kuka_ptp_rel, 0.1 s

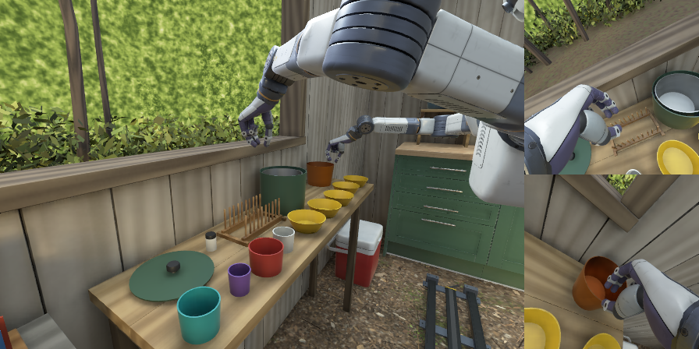R joints 64 71 -65 95 57 -51 35, 630 -438 141, 17 -1 -99, 98 -9 17, 20, tips 15 29 125, 24 64 125, 7 64 126, -10 41 66, -21 40 59. L joints 112 49 -102 95 86 -59 55, 637 193 284, 0 -26 -97, -100 0 0, 20, tips 15 -29 124, 24 -64 125, 6 -64 125, -10 -40 66, -21 -39 60. Torso joints 657. Base. Camera 226 785 362, 55 -80 -24, -82 -57 0

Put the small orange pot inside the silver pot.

R: PTP_REL {A1 -0.98, A2 -0.14, A3 -0.23, A4 -0.24, A5 -0.80, A6 1.08, A7 0.56}
R: GRIP(17.1)
R: SET_thumb({thumb_x -0.1, thumb_y 3.1, thumb_z 0.0})
R: SET_index({index_x 0.0, index_y -2.5, index_z 0.0})
R: SET_middle({middle_x 0.0, middle_y -3.1, middle_z 0.0})
